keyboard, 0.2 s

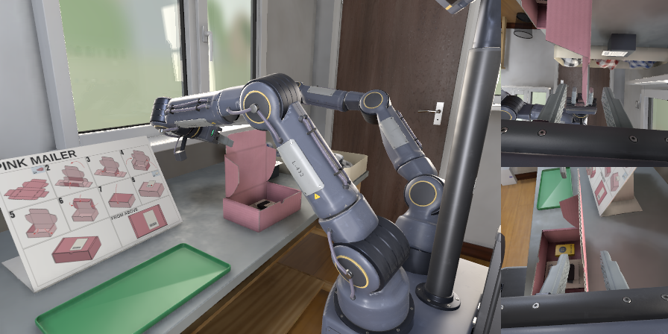R 63 185 1119, -54 57 -62, -76 -1 65, 40. L -83 187 939, 57 44 70, -76 -3 64, 46. Base. Camera 447, 0 28 96, 100 -1 0

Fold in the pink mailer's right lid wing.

R> d17 f14 w42 i7 l4 x40 L> d21 f9 w28 l1 x40
